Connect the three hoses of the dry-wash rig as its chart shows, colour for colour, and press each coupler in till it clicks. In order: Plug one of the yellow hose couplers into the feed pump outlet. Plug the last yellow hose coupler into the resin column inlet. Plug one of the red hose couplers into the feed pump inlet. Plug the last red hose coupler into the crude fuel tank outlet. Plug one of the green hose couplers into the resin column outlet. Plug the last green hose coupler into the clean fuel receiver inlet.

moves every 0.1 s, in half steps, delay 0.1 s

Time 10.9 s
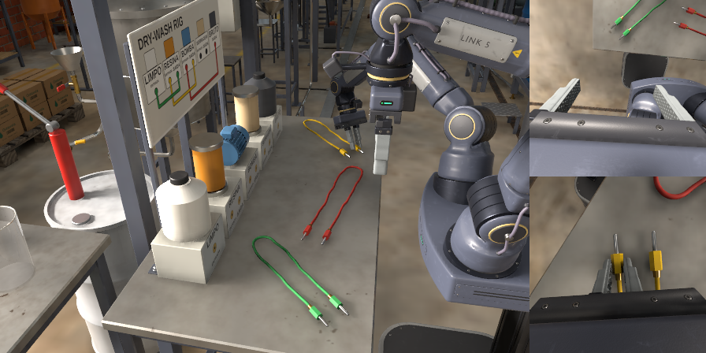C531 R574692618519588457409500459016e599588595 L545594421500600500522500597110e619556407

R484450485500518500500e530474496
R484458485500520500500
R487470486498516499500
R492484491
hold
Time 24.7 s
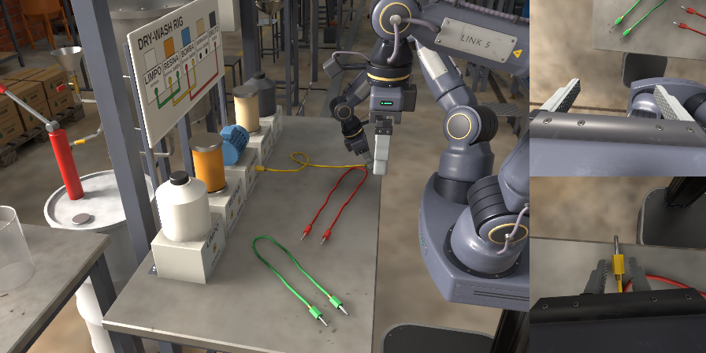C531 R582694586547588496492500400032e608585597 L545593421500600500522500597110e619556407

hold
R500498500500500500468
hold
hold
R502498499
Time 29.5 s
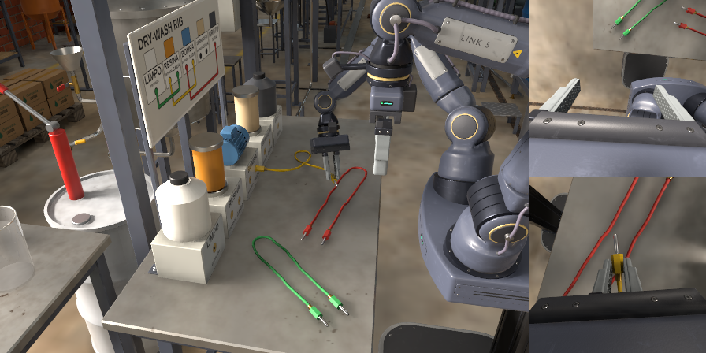C531 R542681544504588453400501493016e598580587 L545594421500600500522500597110e619556407

R461498464499540502500
R461498464500540500500
R462496464502538501500
R462496464502538501500
R462496464500538500500
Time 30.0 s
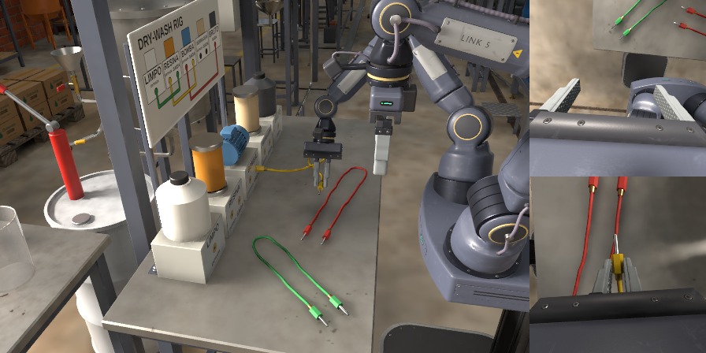C531 R531681535487588455404500529016e594577581 L545594421500600500522500597110e619556407

R462498464500538500500
R462498464499538502500
R462498464499540502500
R462498466500540500500
R462498466502538501500
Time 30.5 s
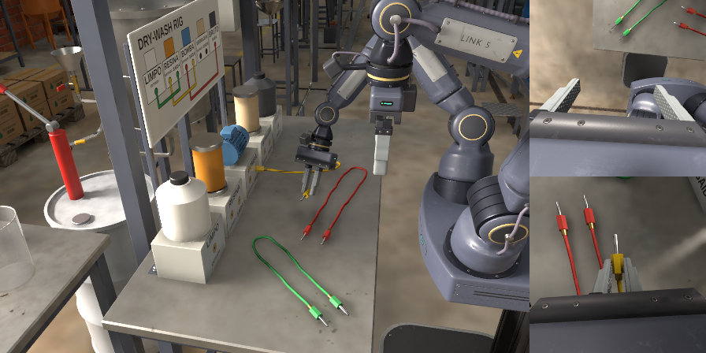C531 R521681525472588462420500560016e588574570 L545594421500600500522500597110e619556407

R462496466502538501500
R464496467500538500500
R464498467500540500500
R463498469499538502500
R462496466499538502500
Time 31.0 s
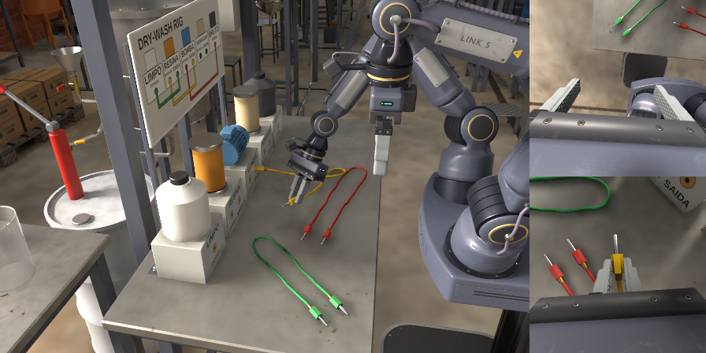C531 R511681517462588473443500582016e583571554 L545594421500600500522500597110e619556407

R464496467500540500500
R466498467502540501500
R465498469502538501500
R467498470500538500500
R465498469500538500500
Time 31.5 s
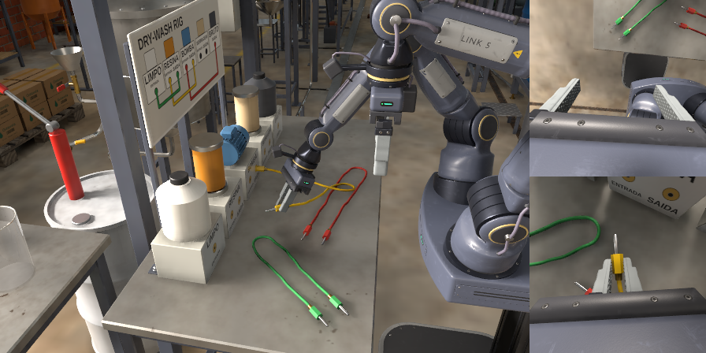C531 R501680508455588488475500597016e581571528 L545594421500600500522500597110e619556407

R467498472500538500500
R464498473500538500500
R464500479499536502500
R462504489499532502500
R459506497500530500500
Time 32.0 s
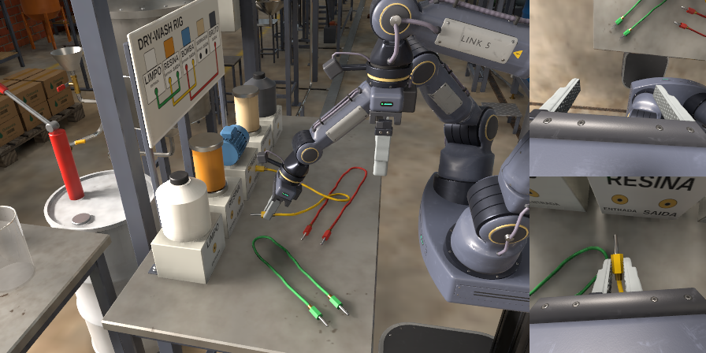C531 R490681501453588505511500599016e580581500 L545594421500600500522500597110e619556407

R463506504500524500500
R471504506502518501500
R486502506
R497500503
hold
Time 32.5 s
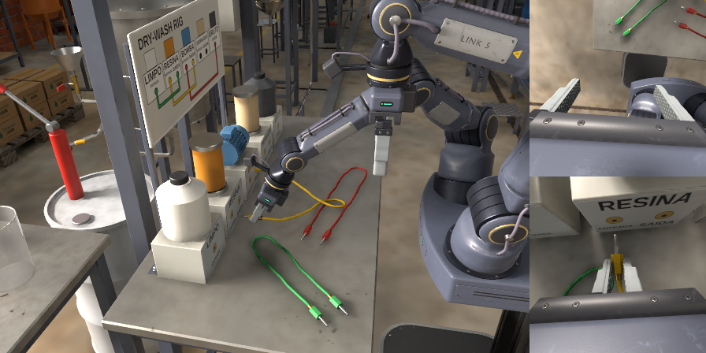C531 R484682502455588512524499597016e577588495 L545594421500600500522500597110e619556407

hold
R502498501
hold
hold
R501496502
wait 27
R490500505498502501500
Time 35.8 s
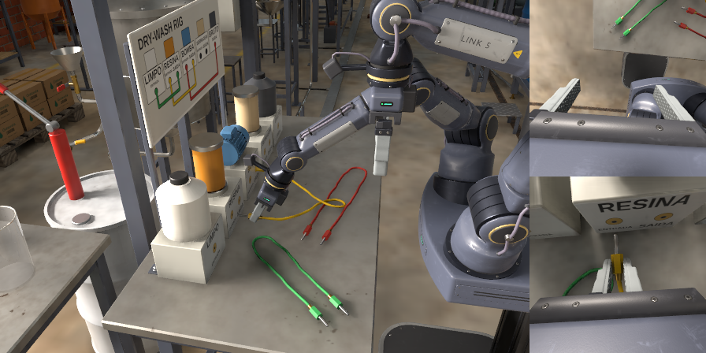C531 R484682502455588512524499597016e577588495 L545594421500600500522500597110e619556407

R477500508
R474500509
R477500508
R479498508
R477498508
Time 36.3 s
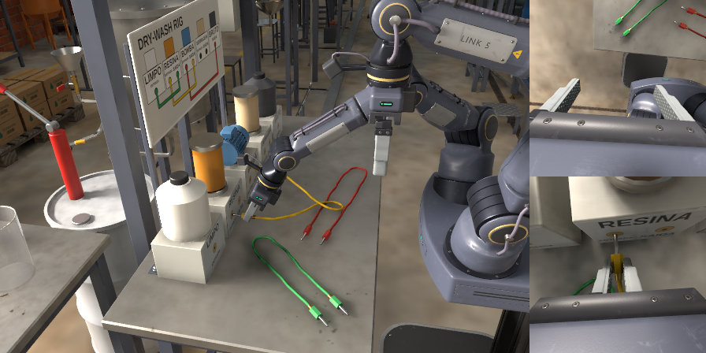C531 R478682503454588511525500597016e573591497 L545594421500600500522500597110e619556407

R474500509
R470498510
R469498512
R468498511
R476498510
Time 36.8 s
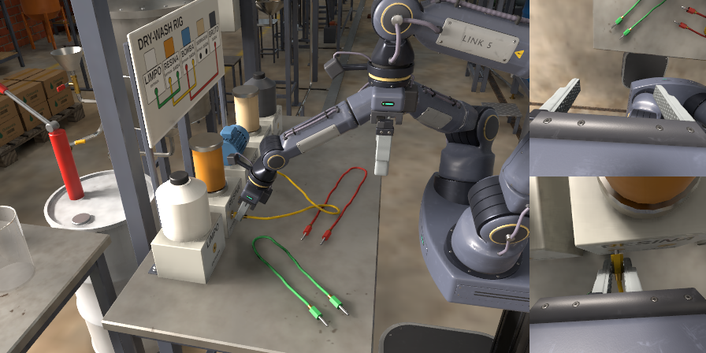C531 R472682505456589511525500597016e568596501 L545594421500600500522500597110e619556407

hold
hold
hold
R490498505500500506515
R497498503500500506516
R499498504
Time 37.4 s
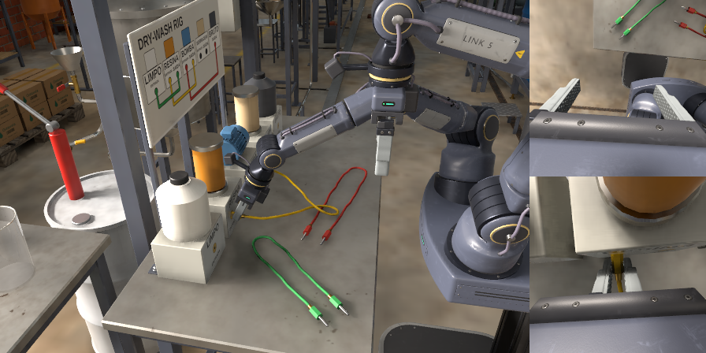C531 R472682505456589511525500597016e568596501 L545594421500600500522500597110e619556407

hold
hold
R506494500
R511480499
R518468497500498500500
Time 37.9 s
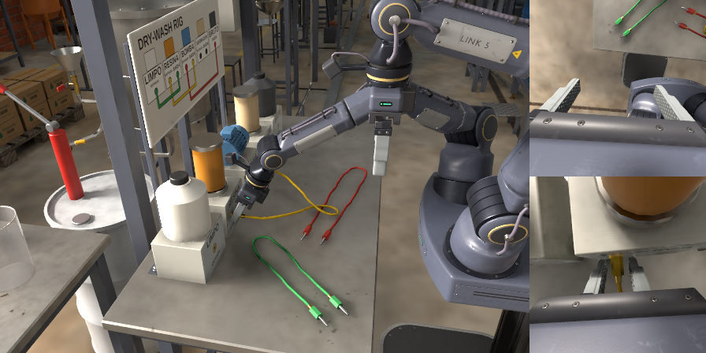C531 R471682505454588511525501597032e569595500 L545594421500600500522500597110e619556407

R531458494500488500500
R541460495500478500500
R545470496500470500500
R545482496500464500500e524450538
R543492496500462500500
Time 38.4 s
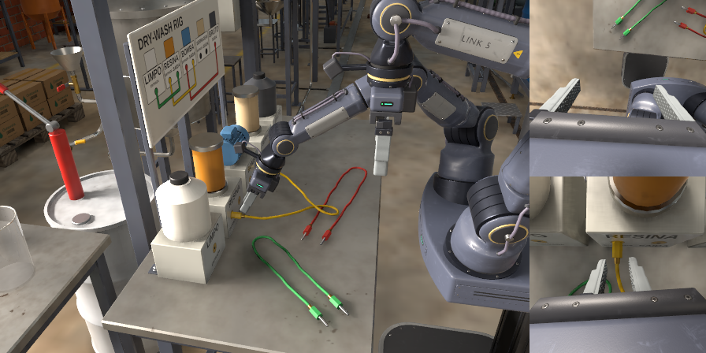C531 R480673504453588503508500600032e576581506 L545594421500600500522500597110e619556407

R543498496500462500500
R544502498500462500500
R546506499500462500500
R545508496500462500500
R545508496500462500500
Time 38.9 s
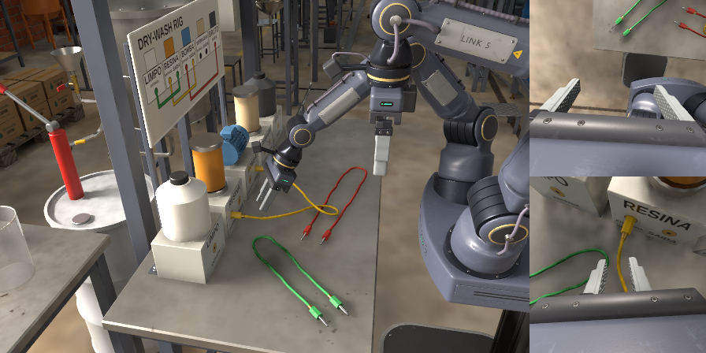C531 R490674503454588489476500597032e579574518 L545594421500600500522500597110e619556407

R545510496500462500500
R545510496500464500500
R547512497499462498500
R546510499498462499500
R544512498500464500500
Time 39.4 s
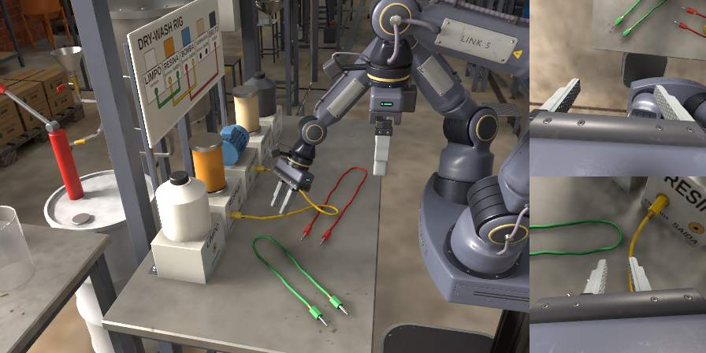C531 R502677501461588474444500583032e579571535 L545594421500600500522500597110e619556407

R547512497500462500500
R547514497500462500500
R544512498500464500500
R545512496500464500500
R540510497498468499500
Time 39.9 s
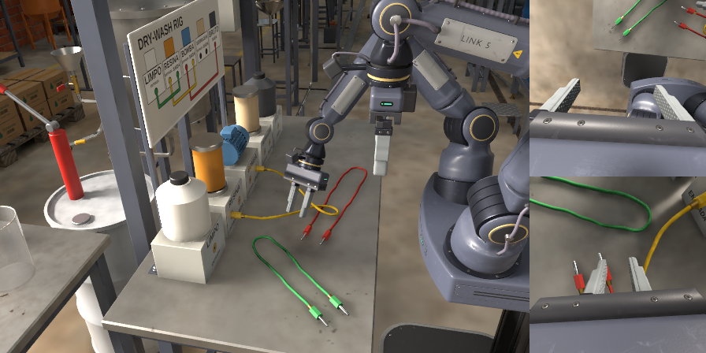C531 R513680501472588462420499559032e579573549 L545594421500600500522500597110e619556407

R534510499499474498500
R523506500500482500500
R513502499
R506500500500498500500
hold
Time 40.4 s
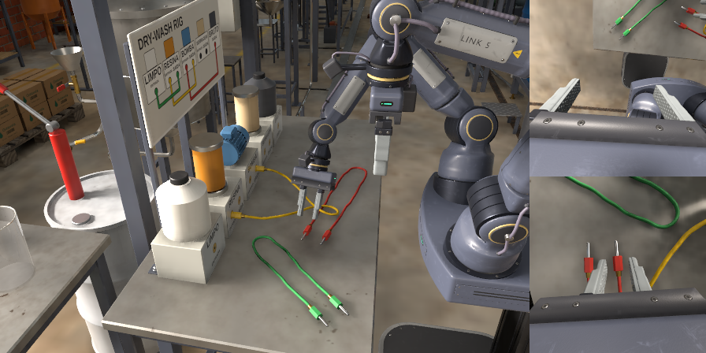C531 R520682500480588457409500542032e579576556 L545594421500600500522500597110e619556407

hold
R502514501
R502530499
R501540498
R500540500
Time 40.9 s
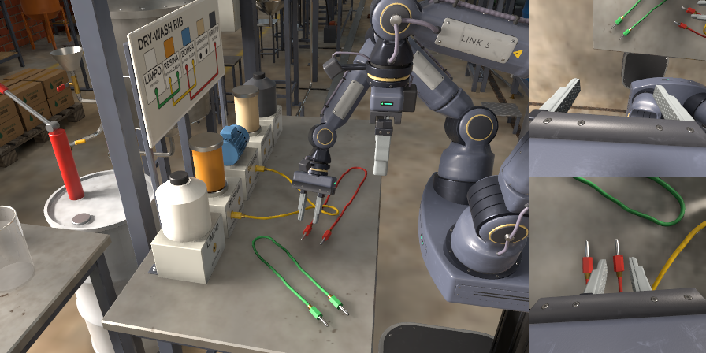C531 R520687500480588457409500542032e577577556 L545594421500600500522500597110e619556407

R502534501
R502526501
R502514501
hold
hold
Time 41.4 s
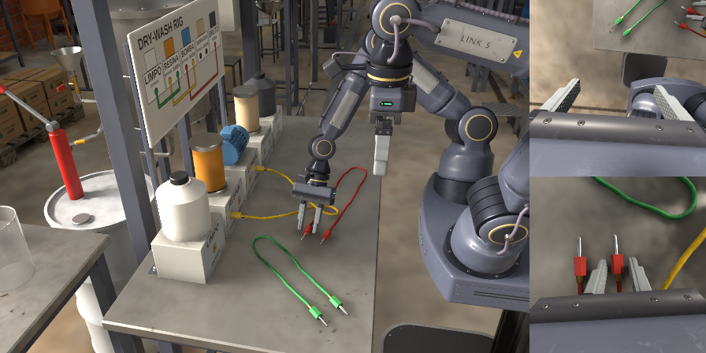C531 R520694500480588457409500542032e572583556 L545594421500600500522500597110e619556407

R502498501500500500468
hold
hold
hold
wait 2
R504496501
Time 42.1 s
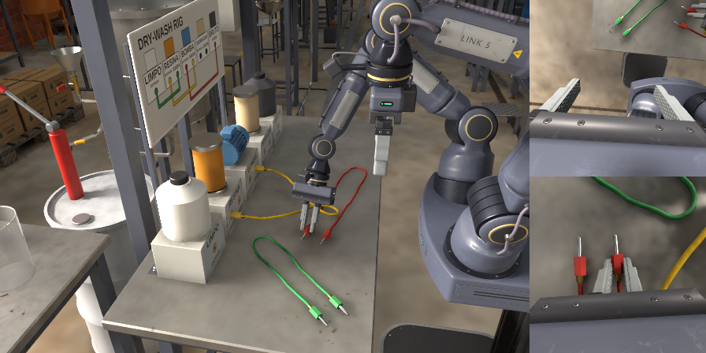C531 R520694500480588457409500542016e572583556 L545594421500600500522500597110e619556407

R502484501
R501468502500502500500
R495454511500510500500
R490450520500518500500
R490458520500518500500
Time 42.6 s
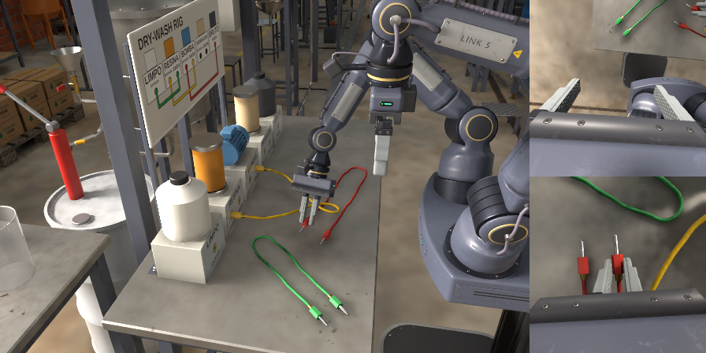C531 R519686502477588459412500548016e578577556 L545594421500600500522500597110e619556407

R493472517500514500500
R497486510500508500500
hold
hold
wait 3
R498498508500506500500
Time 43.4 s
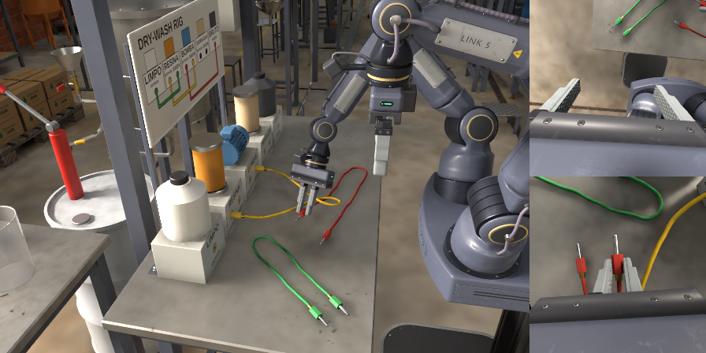C531 R518682504475588460416500554016e580574555 L545594421500600500522500597110e619556407

R495498517500512500500
R492496529500522500500
R489496537500528500500
R486496542500532500500
R485496546502536501500
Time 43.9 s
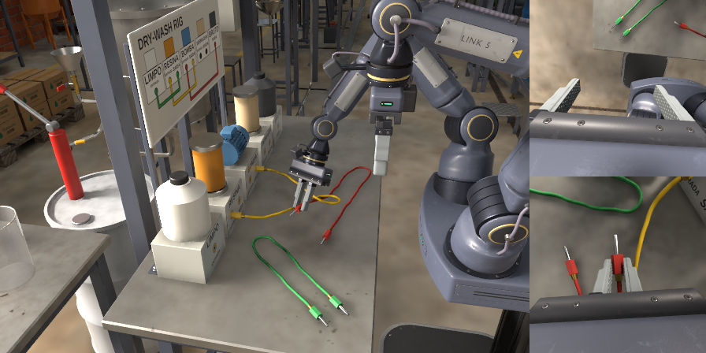C531 R515682512467588466429501570016e582572554 L545594421500600500522500597110e619556407

R484496547502536501500
R486496548500536500500
R486498550500536500500
R486496548502536501500
R486496548502536501500
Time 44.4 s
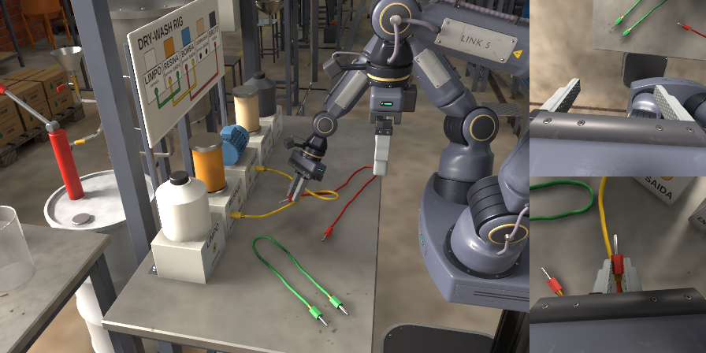C531 R510681524458588479456500590016e584569549 L545594421500600500522500597110e619556407

R486496548500538500500
R486498550500538500500
R486496550502536501500
R486496548502536501500
R485498546500536500500
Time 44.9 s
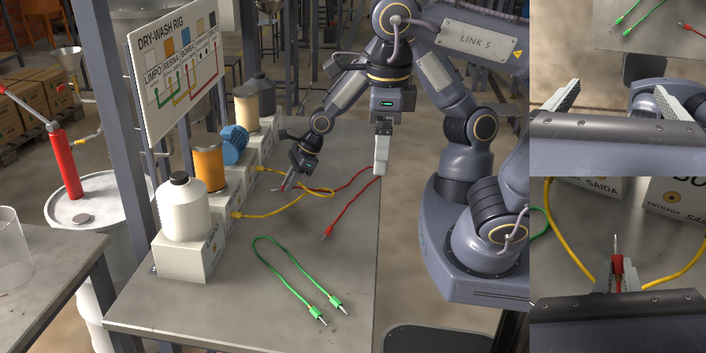C531 R506680536453588493485500599016e584568542 L545594421500600500522500597110e619556407

R484500541500534500500
R479500538500532500500
R474502534502530501500e478520452
R469504528502526501500e474524453
R471504521500522500500e476526462
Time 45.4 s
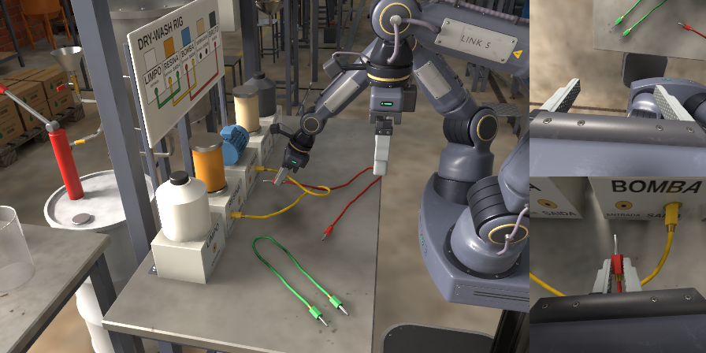C531 R500681546454588507515500599016e580571531 L545594421500600500522500597110e619556407

R475504514499516502500e479522473
R486502506499508502500
R495500503
hold
hold
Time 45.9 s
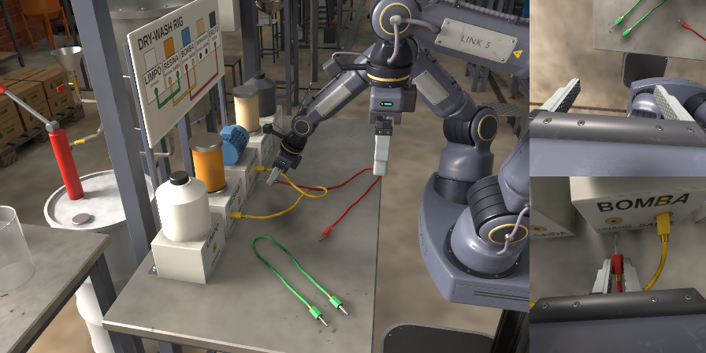C531 R495682548454588511524500597016e576575525 L545594421500600500522500597110e619556407

hold
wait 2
R489498503
R475500507
R473500509
R477498508
